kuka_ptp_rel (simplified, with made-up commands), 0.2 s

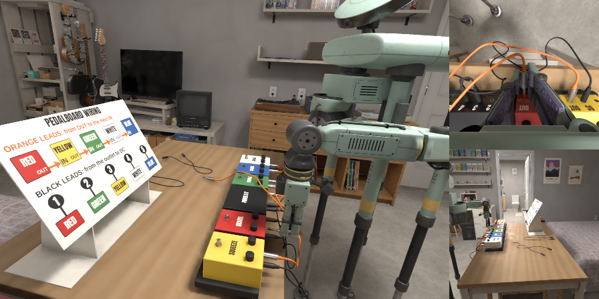R joints -118 95 85 124 -97 -92 9, 449 329 822, -1 0 -100, 26 96 0, 12. Torso joints 601. Base. Camera 674 851 1216, -9 -94 -33, -100 7 5

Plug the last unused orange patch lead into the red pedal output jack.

GRIP(0.2)
